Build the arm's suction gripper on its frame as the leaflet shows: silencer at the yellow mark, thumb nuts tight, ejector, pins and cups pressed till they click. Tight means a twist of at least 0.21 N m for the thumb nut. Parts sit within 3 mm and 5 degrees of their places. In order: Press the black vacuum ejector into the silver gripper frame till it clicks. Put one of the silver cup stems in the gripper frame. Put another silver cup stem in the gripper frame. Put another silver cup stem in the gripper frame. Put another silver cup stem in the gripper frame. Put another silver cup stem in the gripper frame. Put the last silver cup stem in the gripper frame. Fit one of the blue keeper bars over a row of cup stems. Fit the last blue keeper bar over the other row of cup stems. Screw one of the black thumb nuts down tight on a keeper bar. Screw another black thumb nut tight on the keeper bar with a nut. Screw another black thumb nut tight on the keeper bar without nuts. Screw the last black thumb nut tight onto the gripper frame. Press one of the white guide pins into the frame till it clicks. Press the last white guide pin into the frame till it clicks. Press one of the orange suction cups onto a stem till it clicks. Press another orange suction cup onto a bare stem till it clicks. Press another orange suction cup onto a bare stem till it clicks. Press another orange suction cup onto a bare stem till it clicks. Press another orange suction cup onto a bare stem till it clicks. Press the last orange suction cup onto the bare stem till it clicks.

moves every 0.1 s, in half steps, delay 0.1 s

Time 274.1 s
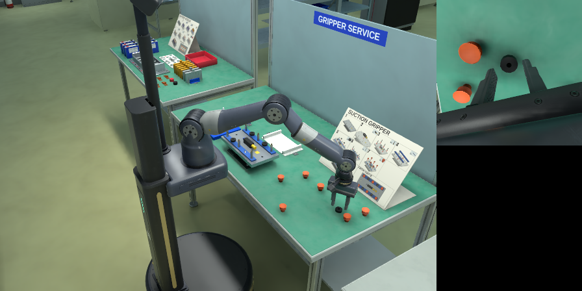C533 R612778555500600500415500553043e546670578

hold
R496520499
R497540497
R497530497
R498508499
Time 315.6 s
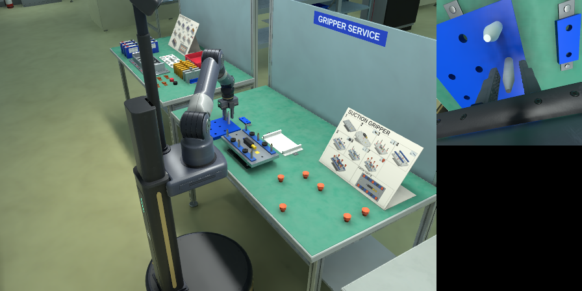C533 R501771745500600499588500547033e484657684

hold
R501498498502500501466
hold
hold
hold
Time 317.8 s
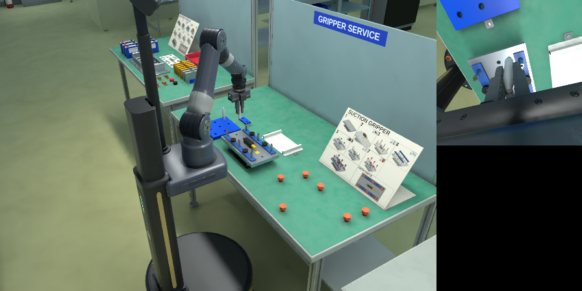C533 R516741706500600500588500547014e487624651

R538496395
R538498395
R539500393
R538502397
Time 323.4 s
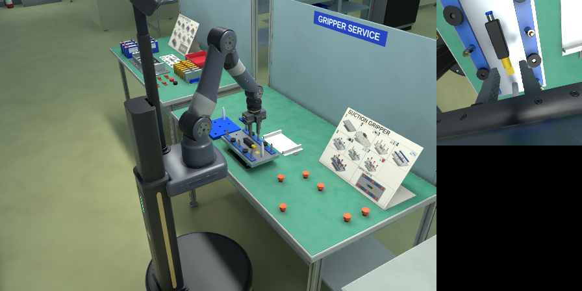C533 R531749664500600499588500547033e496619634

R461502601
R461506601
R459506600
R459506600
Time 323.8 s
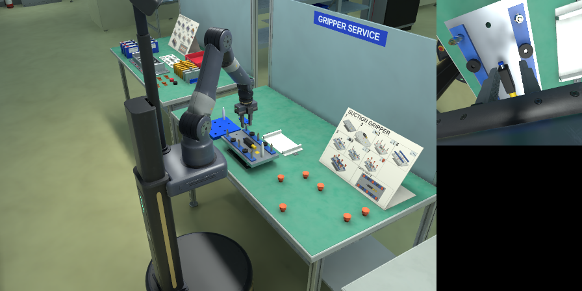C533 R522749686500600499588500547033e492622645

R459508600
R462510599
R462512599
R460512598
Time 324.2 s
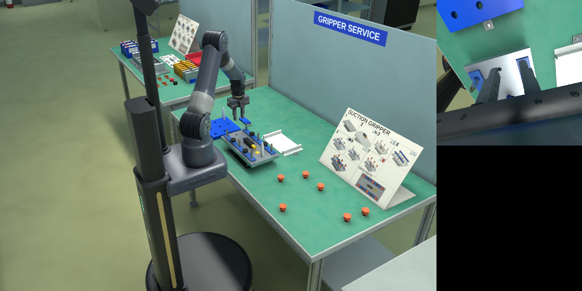C533 R513751709500600499588500547033e488629658

R460514598
R462516597
R463520595
R461524595
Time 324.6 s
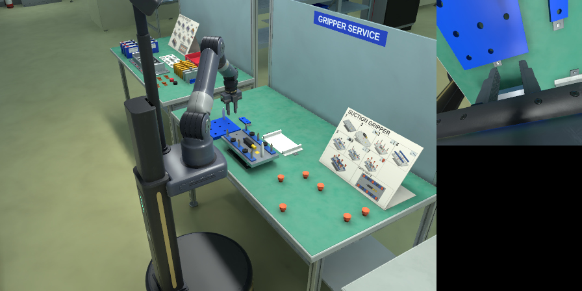C533 R505754731500600499588500547033e485639671

R462530593
R465538589
R472548569
R482552547
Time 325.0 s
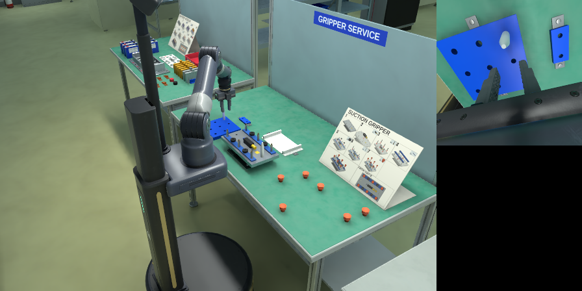C533 R496761752500600499588500547033e481655684

R490542522
R497530508
R500514500
hold
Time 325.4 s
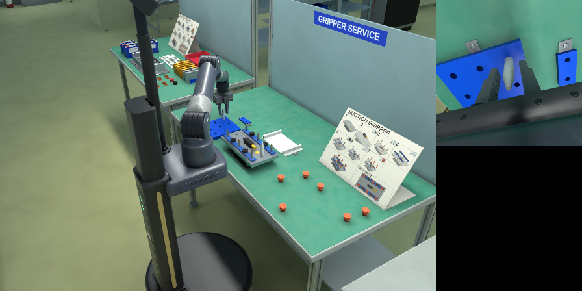C533 R494771759500600500588500547033e480666689

hold
hold
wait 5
R499498496500500500466
hold
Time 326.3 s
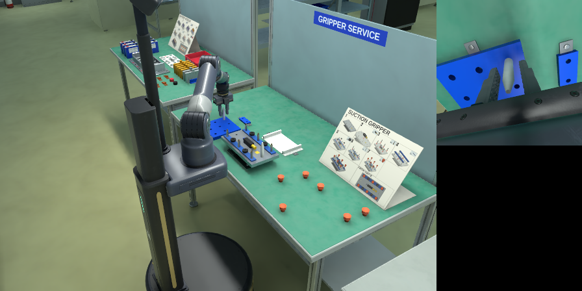C533 R494771759500600500588500547033e480666689

R501498498
hold
hold
hold
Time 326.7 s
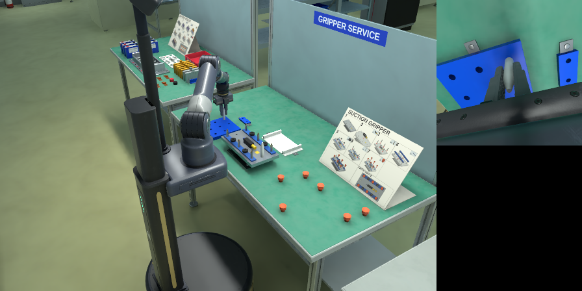C533 R494771759500600500588500547015e480666689

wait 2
R499476497
R501454492
R505438472
R514432448
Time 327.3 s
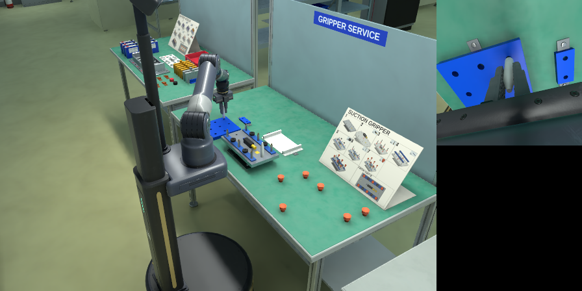C533 R494767759500600500588500547014e480662688

R519442426
R522458410
R524472405
R525478403
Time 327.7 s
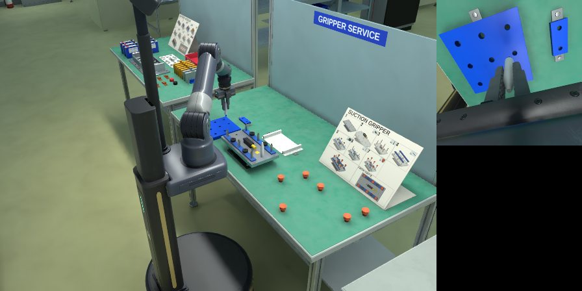C533 R497756746500600500588500547014e481645677

R526482401
R526486399
R526490399
R526492401
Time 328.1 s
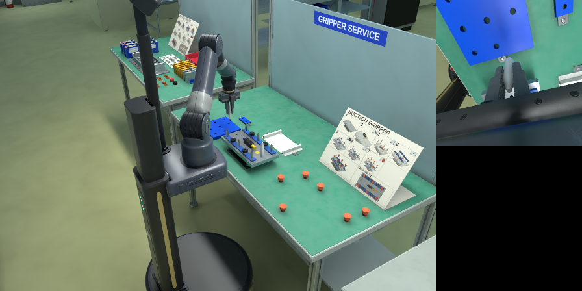C533 R503751725500600500588500547014e484633665

R526496401
R524502407
R516512427
R509520455
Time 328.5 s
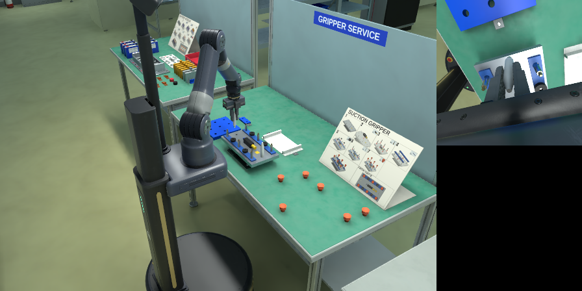C533 R509750701500600500588500547014e486625654

R505518479
R503512492
R501506496
R501502498
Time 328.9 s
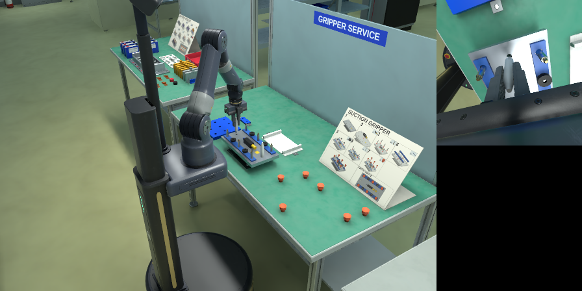C533 R510754696500600500588500547014e488625653

hold
hold
R501504498
R500512500
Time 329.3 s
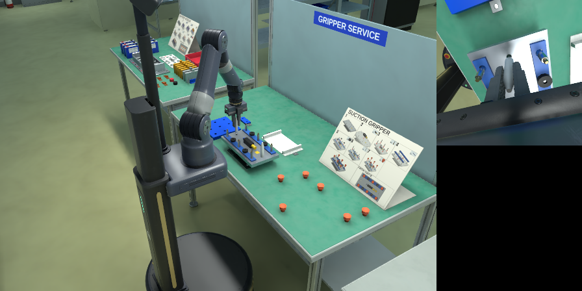C533 R510755695500600500588500547014e488625653

R500516500
R498516499
R499516497
R501518498
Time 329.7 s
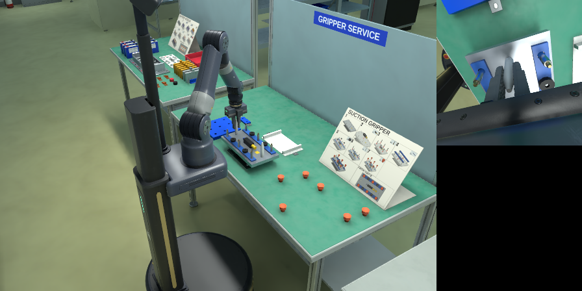C533 R510758696500600500588500547014e489627656

R501520498
R501522498
hold
R500510500
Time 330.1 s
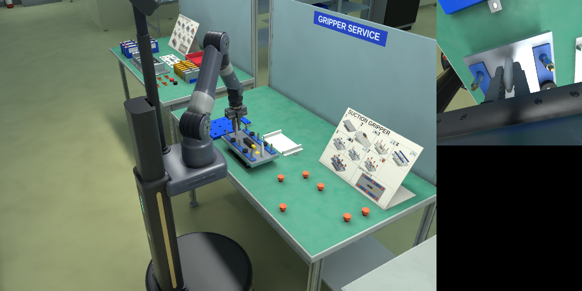C533 R510760696500600500588500547014e490629657

R500504500
R501500498
hold
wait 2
R500500500500500500531
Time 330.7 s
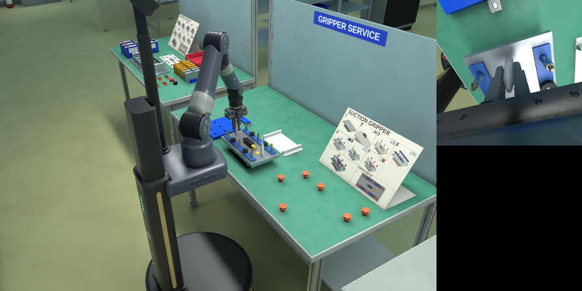C533 R510760696500600500588500547014e490629657

hold
hold
hold
hold
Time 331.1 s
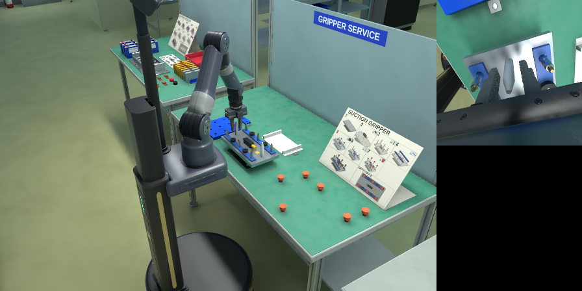C533 R510760696500600500588500547034e490629657

hold
hold
hold
R509472486
R522446474
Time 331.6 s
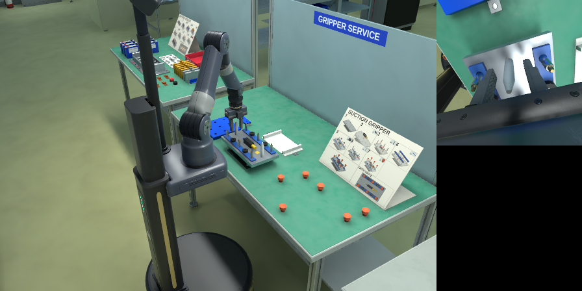C533 R510760696500600500588500547045e490629657

R543444455
R559458438
R569470429
R570482427
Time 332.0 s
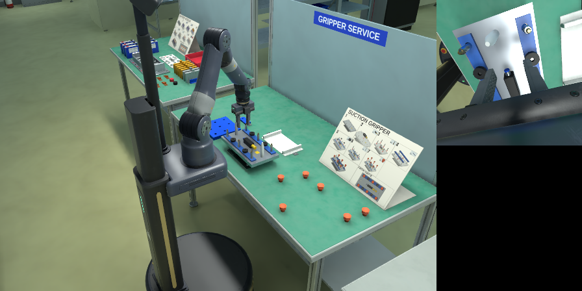C533 R519750687500600500588500547045e491622646

R570490425
R572494425
R574498426
R572502425
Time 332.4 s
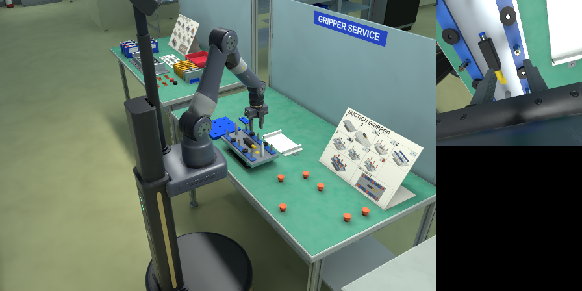C533 R537747668499600500588500547045e498620636

R572504425
R572506425
R572508425
R575508424
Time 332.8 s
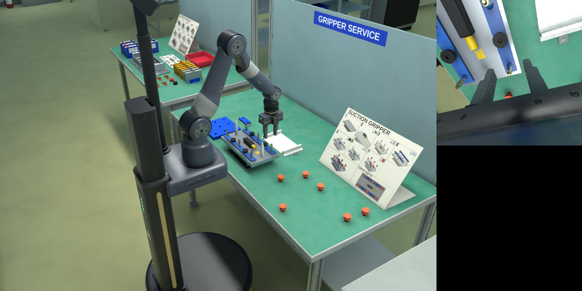C533 R553748652499600500588500547045e506622629

R572512425
R572516427
R572520427
R569524429
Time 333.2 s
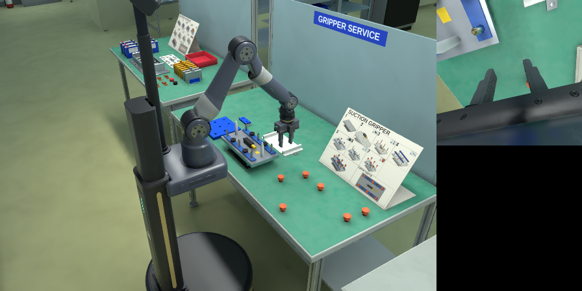C533 R569751636499600500588500547045e516626622

R568532430
R565542434
R556556443
R546566452
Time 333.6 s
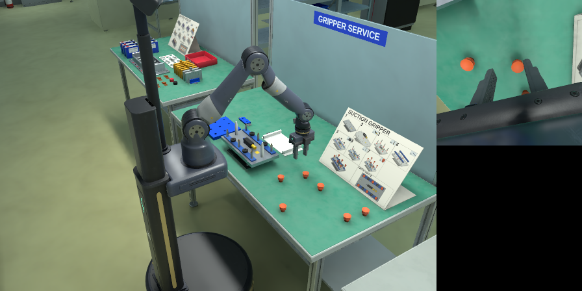C533 R584760620499600500588501547045e528635615

R527562471
R511550487
R503530497
R500518500501500498500
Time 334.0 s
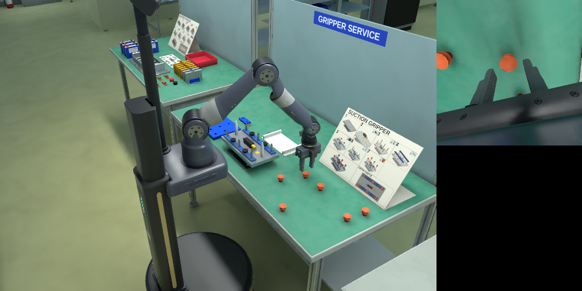C533 R589772615499600500588501547045e537645612

hold
R498500499
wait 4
R497498501
hold
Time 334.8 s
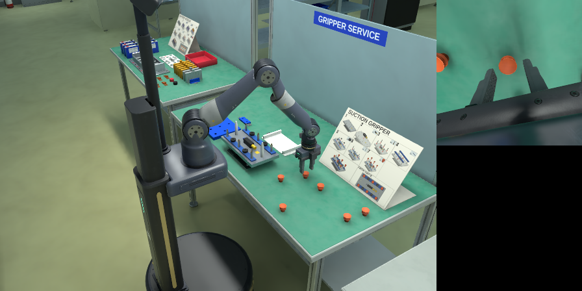C533 R589774615500600500588500547045e538647612

hold
R498500499
hold
R498502499
R497514497
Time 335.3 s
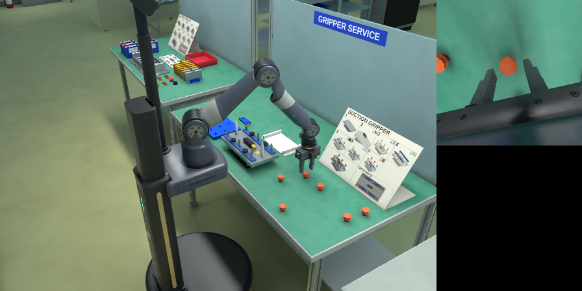C533 R589774615500600500588500547045e538647612

R497530497
R499534497
R499530497
R498518499
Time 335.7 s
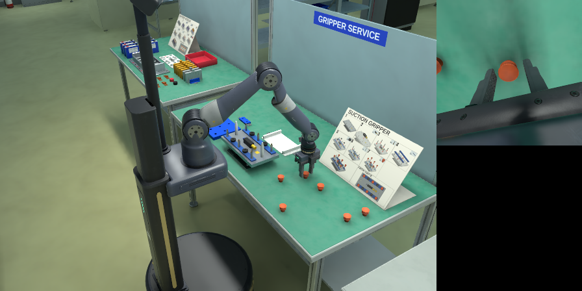C533 R589780615500600500588500547045e541650612

hold
hold
hold
R498498499500500500460
R498498499500500500460
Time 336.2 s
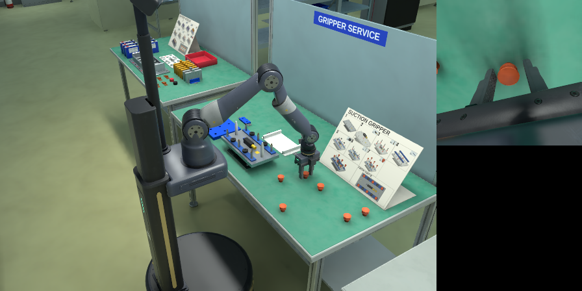C533 R589782615500600500588500547045e542652612

R498498499500500500460
hold
hold
hold
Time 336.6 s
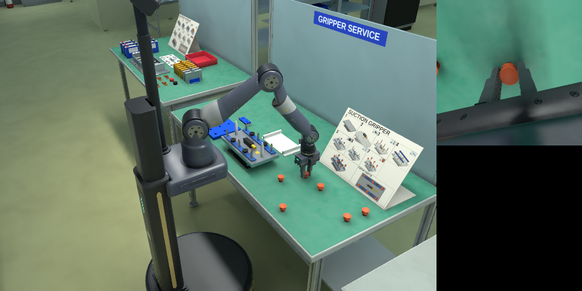C533 R589782615500600500588500547024e542652612

hold
hold
R494468506
R483436518500498500500
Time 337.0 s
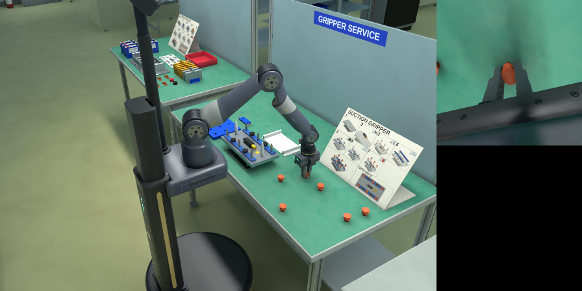C533 R589782615500600500588500547018e542652612

R468424538500496500500
R456430555500494500500
R447436568500494500500
R440448575500494500500
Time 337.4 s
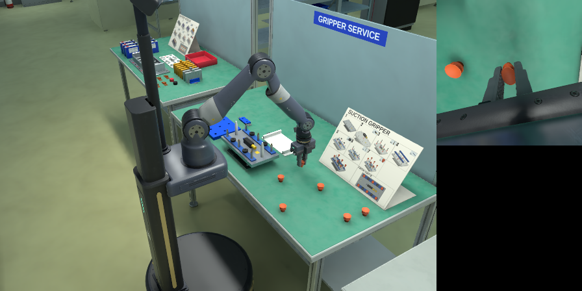C533 R583767623500600500587500549018e533640616

R438456576500494500500
R437460578501492503500
R436464582501492503500
R436468582502494501500
